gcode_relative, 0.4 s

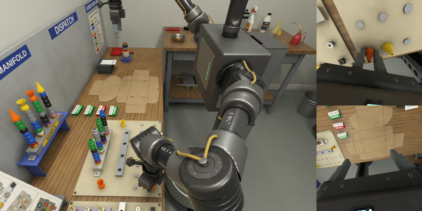R 556 -287 395, 0 0 -100, 0 -100 0, 110. L 377 404 20, 0 0 -100, -54 -84 0, 24. Base. Camera 379 734 726, -4 -76 -65, -100 4 2

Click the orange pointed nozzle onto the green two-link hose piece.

T2 G91 G1 X48.5 Y-20.9 Z51.8 A0.0 B0.0 C0.0 S14.9
